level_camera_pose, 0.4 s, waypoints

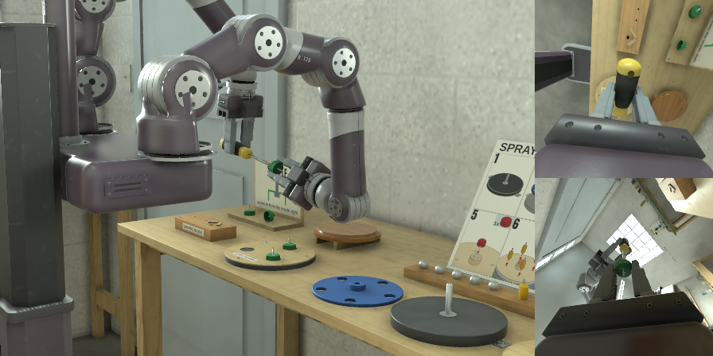R 27 246 1557, -59 -17 79, -54 81 -22, 28. L -67 215 1683, -7 99 8, 81 1 59, 32. Base. Camera 447, 0 17 99, 100 -1 0
R507562639441483579446581478028 L483554671493599508581501559032 B500500500

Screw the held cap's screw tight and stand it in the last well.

R507561640442483579420497441020 L483554670494600507580501559000
